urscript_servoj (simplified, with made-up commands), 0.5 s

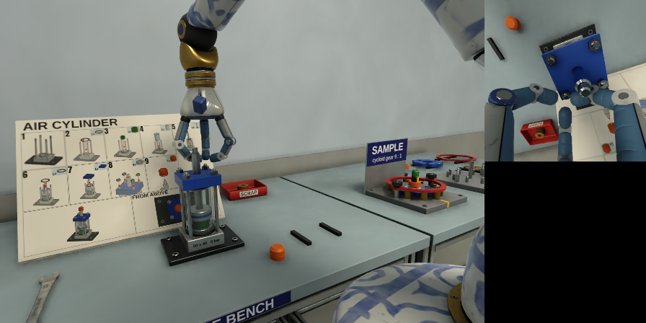R joints -21 28 -10 87 5 66 -25, 541 123 1017, 0 0 -100, 82 58 0, 18, tips 0 -19 131, 14 8 131, -14 8 131. Torso joints 528. Base. Camera 25 334 1126, 85 -49 -20, -51 -86 -4
servoj([-0.3689, 0.4828, -0.1692, 1.5213, 0.0915, 1.1462, -0.4338])
rq_move(223)
set_thumb([0.000, -0.019, 0.131])
set_index([0.014, 0.008, 0.131])
set_middle([-0.014, 0.008, 0.131])
set_torso([0.528])
set_base([0.000, 0.000, 0.0000])

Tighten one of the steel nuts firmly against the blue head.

servoj([-0.3669, 0.5031, -0.1639, 1.5515, 0.0941, 1.0931, -0.4388])
rq_move(215)
set_thumb([0.000, -0.018, 0.133])
set_index([0.016, 0.009, 0.133])
set_middle([-0.016, 0.009, 0.133])
set_base([0.000, 0.000, 0.0005])
